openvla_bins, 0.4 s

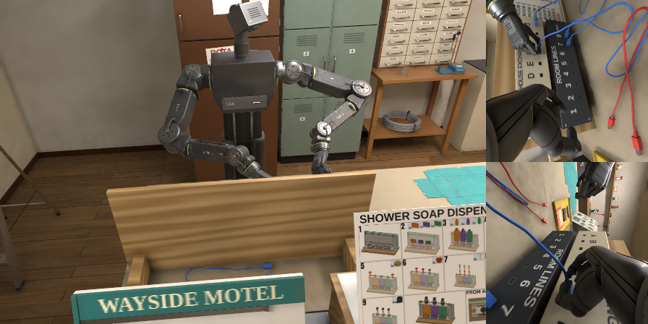R 98 140 1296, 11 98 -19, 99 -11 1, 2, tips 15 29 89, 16 50 91, 6 37 57, -8 34 51, -18 34 46. L 326 73 1419, 51 86 -3, 72 -40 57, 16, tips 14 -19 91, 14 -60 91, 5 -37 63, -8 -34 55, -18 -33 50. Base. Camera 1019, -4 -84 -54

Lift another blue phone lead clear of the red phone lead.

96 92 152 126 129 130 32 127 127 128 128 129 128 128 127 130 128 128 129 128 127 129 88 163 145 158 111 152 52 128 128 128 128 128 128 128 128 128 128 128 128 128 128 128 128 128 128
